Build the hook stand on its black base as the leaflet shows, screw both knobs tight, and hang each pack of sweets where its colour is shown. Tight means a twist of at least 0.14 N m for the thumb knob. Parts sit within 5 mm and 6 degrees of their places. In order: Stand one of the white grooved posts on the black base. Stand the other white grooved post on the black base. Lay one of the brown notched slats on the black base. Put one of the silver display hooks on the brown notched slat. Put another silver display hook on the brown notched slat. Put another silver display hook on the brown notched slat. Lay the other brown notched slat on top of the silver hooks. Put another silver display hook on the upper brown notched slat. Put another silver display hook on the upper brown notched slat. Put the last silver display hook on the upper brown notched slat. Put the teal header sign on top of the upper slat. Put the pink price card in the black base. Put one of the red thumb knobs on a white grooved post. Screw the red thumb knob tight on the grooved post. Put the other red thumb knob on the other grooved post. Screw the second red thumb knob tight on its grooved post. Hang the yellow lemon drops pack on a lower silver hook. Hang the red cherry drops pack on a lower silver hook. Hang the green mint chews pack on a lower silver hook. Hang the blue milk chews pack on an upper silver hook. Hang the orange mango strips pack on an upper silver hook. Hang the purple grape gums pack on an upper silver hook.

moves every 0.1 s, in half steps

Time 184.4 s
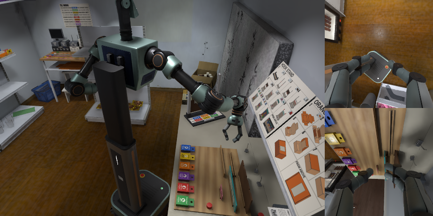C533 R598716489480590460597512479024t500479645i512520647m488520647e554633463 L392728588468593482509522597039t500529646i512472646m488472647e358649544

B444468501
B446469501
B450471501
B453473500
B459476500
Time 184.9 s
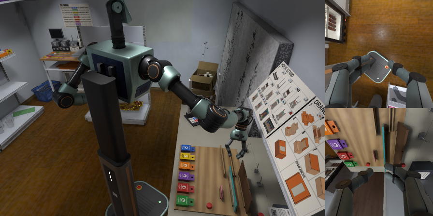C533 R593716457480590460597512480024t500479645i512520647m488520647e550633432 L387728555468593482509522597039t500529646i512472646m488472647e353649512

B463479500
B468482501
B473484501
B479487500
B485491500
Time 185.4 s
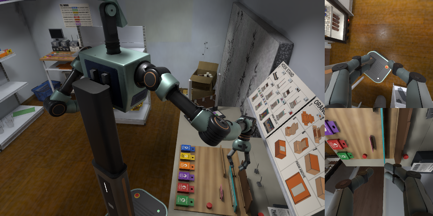C533 R591716438481590460597512480024t500479645i512520647m488520647e548633413 L385728537468593482508521597039t500529646i512472646m488472647e351649493

B491495500
hold
hold
R502500506 B500500500
R512506505502500496500
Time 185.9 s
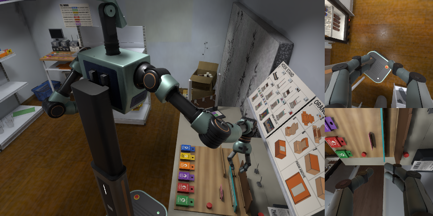C533 R591716436480590460597512480024t500479645i512520647m488520647e547634411 L384728535468593482508522597039t500529646i512472646m488472647e350649491

R525516505507498489500
R542530506510496484500
R556538510512494480500
R554534514510492481500
R541526515508492485500
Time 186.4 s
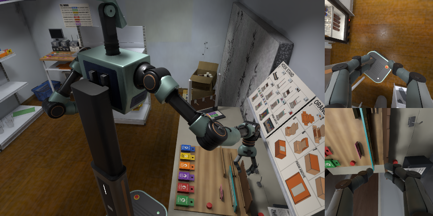C533 R603724438494594467599501484024t500479645i512520647m488520647e546640415 L384728534468593482508522597039t500529646i512472646m488472647e350649490

R523516509505496490500
R508506504500498494500
hold
hold
hold
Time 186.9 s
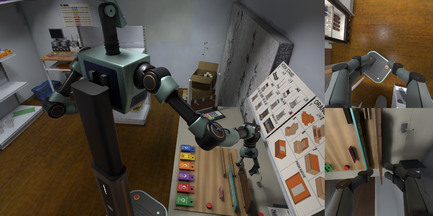C533 R606726440499595468599497486024t500479645i512520647m488520647e545643417 L384728534468593482508522597039t500529646i512472646m488472647e350649490

hold
R501510502502500499500
R504524502
R506536500
R506542498
